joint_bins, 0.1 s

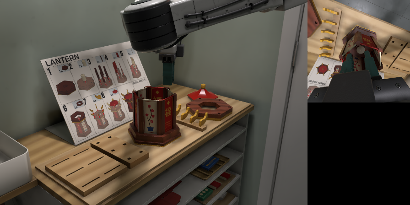R joints -63 76 95 116 -75 -92 97, 702 26 210, 0 0 -100, -50 87 0, 28. Torso joints 523. Base. Camera 91 784 527, 62 -69 -38, -75 -66 -1

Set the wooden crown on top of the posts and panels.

141 123 130 128 133 128 115 164 127 128 128 128
